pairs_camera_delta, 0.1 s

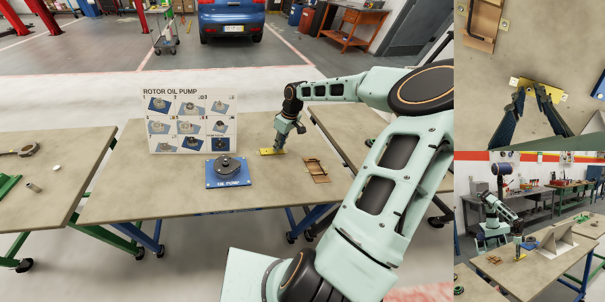R 248 -21 778, 0 67 74, -78 47 -42, 24. Base. Head 12 48. Camera 601, 0 -67 -74

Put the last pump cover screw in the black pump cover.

position x=+0 y=+0 z=+0 grip=-24 | base forward=+0 left=+0 turn_left=+0.0 | head pan=-0.2 tilt=-0.1
